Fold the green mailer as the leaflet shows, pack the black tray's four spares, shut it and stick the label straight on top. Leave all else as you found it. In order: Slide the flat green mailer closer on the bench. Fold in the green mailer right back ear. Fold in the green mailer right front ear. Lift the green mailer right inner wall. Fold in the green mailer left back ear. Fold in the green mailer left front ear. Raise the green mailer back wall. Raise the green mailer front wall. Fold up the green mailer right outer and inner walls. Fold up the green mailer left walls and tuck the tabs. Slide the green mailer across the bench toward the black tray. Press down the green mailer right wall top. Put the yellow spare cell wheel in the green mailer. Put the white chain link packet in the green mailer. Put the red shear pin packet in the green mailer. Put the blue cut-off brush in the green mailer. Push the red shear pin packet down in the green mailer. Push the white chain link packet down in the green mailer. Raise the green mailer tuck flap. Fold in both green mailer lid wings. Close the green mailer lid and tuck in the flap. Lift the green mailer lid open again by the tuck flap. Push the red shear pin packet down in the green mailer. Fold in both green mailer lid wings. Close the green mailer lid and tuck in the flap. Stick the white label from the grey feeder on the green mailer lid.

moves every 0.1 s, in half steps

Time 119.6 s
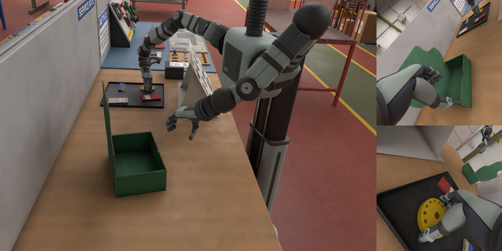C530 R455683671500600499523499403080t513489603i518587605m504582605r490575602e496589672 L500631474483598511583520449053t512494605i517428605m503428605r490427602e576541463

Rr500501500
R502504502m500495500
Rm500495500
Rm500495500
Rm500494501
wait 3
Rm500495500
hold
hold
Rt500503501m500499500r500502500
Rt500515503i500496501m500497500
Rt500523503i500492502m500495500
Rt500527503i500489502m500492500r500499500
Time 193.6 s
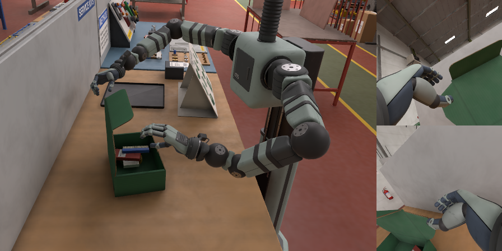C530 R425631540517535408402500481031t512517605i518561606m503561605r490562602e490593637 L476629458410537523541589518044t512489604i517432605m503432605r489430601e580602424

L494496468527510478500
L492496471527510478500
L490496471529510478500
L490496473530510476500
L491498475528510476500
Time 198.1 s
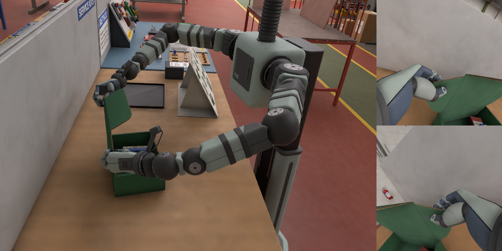C530 R428636526517535408402500482012t513527605i518552606m503551605r490552602e485596629 L452636449465534587593500538002t513466602i517453604m504450604r489452602e560597427

Lm500499501
Rt500504500i500496500m500497500r500496500 Li500497501m500501501r500501500
Rt500506500i500494500m500495500r500495500 Lm500505500r500501500
Ri500494500m500495500r500495500 Lr500501500
Rt500505500i500493500m500495500r500495500 Lm500505500r500499500
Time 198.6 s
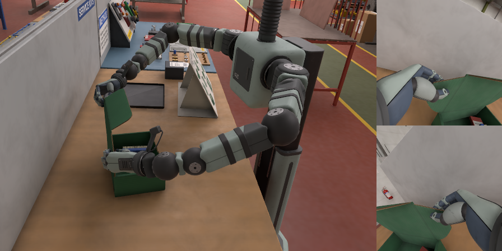C530 R428636526517535408402500482003t513532605i518547606m503547605r490547602e485596629 L452636449465534587593500538009t512473605i517450605m503453605r489451602e560597427

Rt500505500m500495500r500495500 Lm500505500
Rt501508497i500495498m500498499r500494500 Lt501493498i500504499m500502499r500501500
Rt503524489i499488494m501495497r501496498 Lt503478492i500512496m500505497r500503499
Rt505536478i498482489m501492494r501493497 Lt505467482i499519491m501508494r501505498
Rt506537476i498480488m501490494 Lt505468480i499517490m501511493r501506498
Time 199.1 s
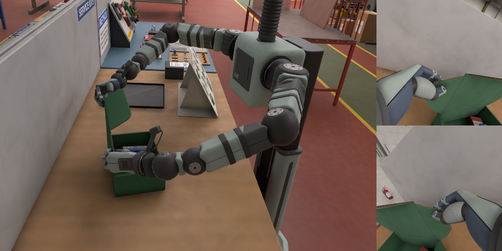C530 R428637526517535408402500482000t513534604i518544605m503544605r489544603e485596629 L451636449465534587593500538000t514465602i519455604m504455605r490453601e560597427

Rt506537476i497478488m501489494 Li498517491m501513493
R506498502500508500500r501493497 L506496502500492500500t504471482m499513493r500503499
R512500505498520500500t505536477 L510496505500480500500r500503499
R516498505498530500500 L516498507500472500500r500503499
R518498503500534498500 L517498509500468500500
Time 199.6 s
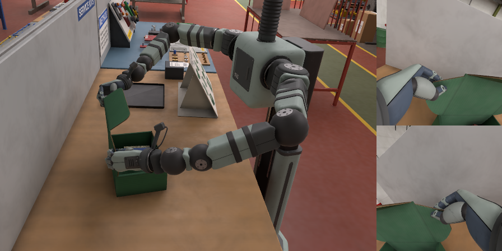C530 R430637526504534406400499495000t513534604i518544605m506544605r489543603e486596631 L453636449453534582587500549000t513464602i517455604m502455605r490454601e565596426

R518498503500534498500 L515498511500466500500
R516500501500534500500t505536476r502492496 L513498511500466500500
R518500499500534500500e491514483 L515500513500466500500i499518490r501505498
R522500497500536498500 L515500517500464500500
R526502494500536498500 L517500521500464498500
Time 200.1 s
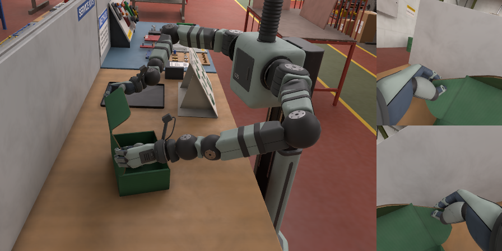C530 R433636527473535410404500528000t513535604i518544605m507544605r489545603e485597629 L456635451429534562566501575000t513464602i517455604m502455605r490453602e571596424

R527502490498534500500 L518500527500466498500
R531504484498532500500t505535477m498488493 L516500533500468500500
R533504476500532498500 L513502543500470500500t504472483m502514492
R528504476500524498500 L510502539500478500500
Ri498477487m502491495r501494497 L501504524502490500500
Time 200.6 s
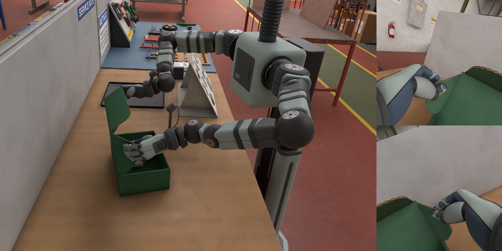C530 R440636524447534422417499556000t513535604i518544606m501543604r490542601e482603618 L460635457414534537540501592000t514465603i518455604m505456604r490457600e567597425

R504508492 Lm500512493r500501500
L497502510
hold
hold
R507498490500494498500t502520491i499488495m500495498r500498499 L499496516500508498500t501484493i499510496m501506497
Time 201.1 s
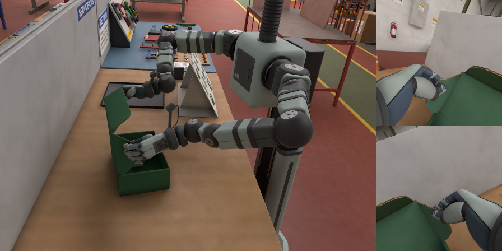C530 R441636524447534422417499556000t514535604i518544606m504543604r490542601e482604617 L460635457414534537540500592000t514465603i518455604m503456604r490456601e567597425

R513490485500488498500t499500500i500499500m500499500r500499500 L501488524500512498500t501500500i500501500m501500500r501500500
R517486481498486500500t500499500i500501500m500501500r500501500 L502484528500514500500t500500499i500499500m500499500r500499500
R521486479498484500500 L504482530500516502500t500500499r500498500
R523490479498484500500t500501499i500499499m500501499r500502500 L506488532502516502500i500500499m500500499
R523492483498486500500t499501499i500498499r500502500 L508492531502516500500t499499499m500501499r500498500
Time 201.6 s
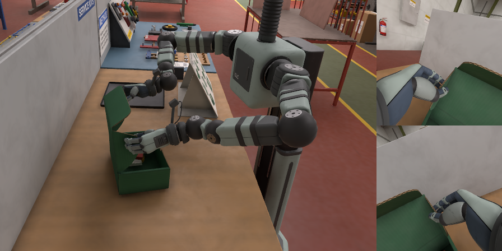C530 R445634520456535417412500547010t516528605i518552607m503550606r490543601e482603618 L462633463418534546549500587008t514470603i517449605m502450605r490455601e569596425

R526488502t498499498i500500498m500501498r500506500 L519488515t499502500i501499499m501498499r500494500
R526482528500492502500t497497498i500502497m501504498r500508500 L534482494500508502500t499508501i501494500m501493499r500491501
R525478544506492506500t496492499i500505497m501510499r500509500 L541476478492508504500t499513501i501488500m501488499r500490501
R519478547511492513500t498489500i500510497m500512500r500510501 L540478472484508505500t499514501i500484500m500487500r499489501
R506488532515490517500t499489501i500511500m500512501r500509501e504414502 L522486473476510507500t500513501i500485500m500487501r499489501
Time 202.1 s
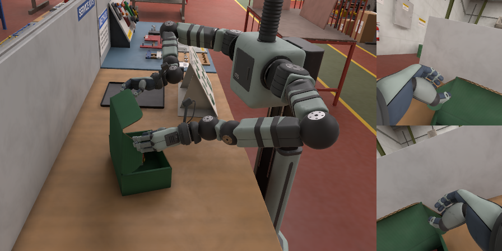C530 R450629528459536417409491541027t512520604i517559603m504560604r490556602e484594625 L471628458421536549555509583034t512483604i518434605m503437604r490441602e581595423

R489496519521488523500t500489501i500511502m500511501r500515500e500410472 L503494478469512508500t500511500i499489500m500489501r499484500
R481502513523488525500t501489501i500510502m500510501r500515500e499420452 L491500479467512508500t500511500i500491500m500490500r500486500
R481502515523488525500t501489500i500510501m500510500r500513500e499444454 L489500481467512510500t500511500i500491501m500490500r500486500
R483500515523490525500t500489500i500510500m500510500r500512500e498468462 L493496484467512510500i500495500r500492500
R485496517522490527500 L497496486465512510500t500505500i500499500
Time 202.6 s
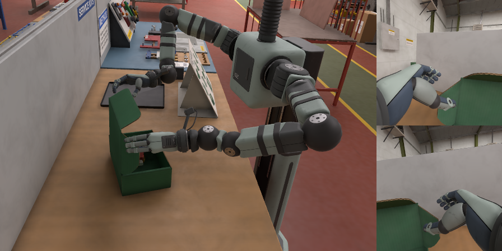C530 R445629532458545421411462525060t513503605i518576606m504576605r490576602e484575616 L468628452422544545562538569064t513498605i518421605m503423605r489422602e583596423

R487496515522488527500 L497496486465512510500
R487498513522488527500m500501500 L493496486467512510500
R485500513523488525500 L493496486467512508500
R485500513521488525500 L493498484465512508500
R485498515520488527500 L493496484465514510500
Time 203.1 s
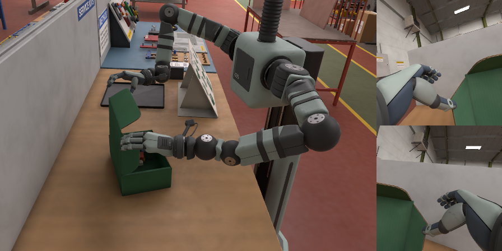C530 R440629535456551426422437504065t512500605i518578605m504578605r490579602e483572611 L466628447423551538564562545065t512500605i518422605m503422605r489422602e583597423

R487498513522490527500 L495496486467514510500
R487498513523490525500 L495496486467512510500
R485498513523488525500 L495496486467512510500
R485498513523488525500 L495496486467512510500
R485498513523488525500 L493496486467512508500
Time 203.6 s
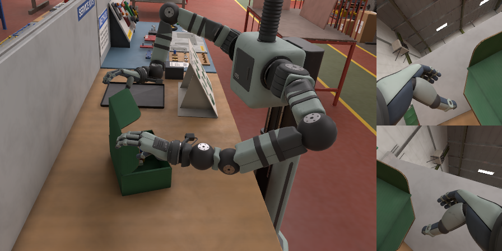C530 R436629538451555432439423482065t512500605i518578605m504578605r490579602e484571611 L464627443422554532561577518065t512500605i518422605m503422605r489422602e580597423

R487498513522488527500 L493498486467512508500
R485496511520488527500e501506516 L493498486467512510500e486506503
R482498499521490523500e499508510 L484496495467512510500
R479498485519490521500 L472496506471510508500
R480498465511494513500 L461496522484506505500
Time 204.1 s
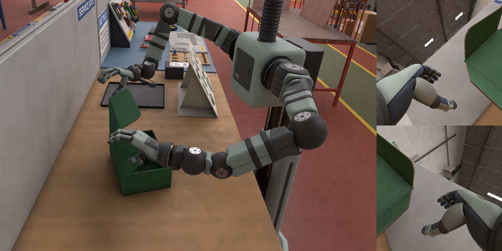C530 R430628537445556438462417459065t512500605i518578605m504578605r490579602e484572611 L459627441420556523554583485065t512500605i518422605m503422605r489422602e575597424

R481500453504498504500 L458500530
R490500467 L473500522
hold
hold
hold
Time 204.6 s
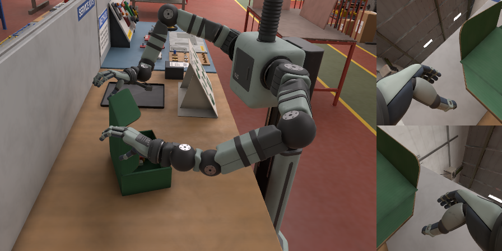C530 R428628531445556438463417459065t512500605i518578605m504578605r490579602e483572606 L454627444420556523554583485065t512500605i518422605m503422605r489422602e569597425

R502498504
hold
hold
R500500502 L500498502
L502498502
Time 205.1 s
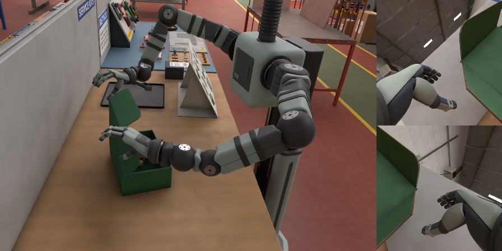C530 R428628531445556438463417459065t512500605i518578605m504578605r490579602e483572606 L453627444420556523554583485065t512500605i518422605m503422605r489422602e569597425

hold
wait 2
R519500487500496500500 L515498523498496500500
R538500470500492500500 L527498546498494500500
R546498463500488500500 L535496556500494500500
R549496459500482500500 L532498560
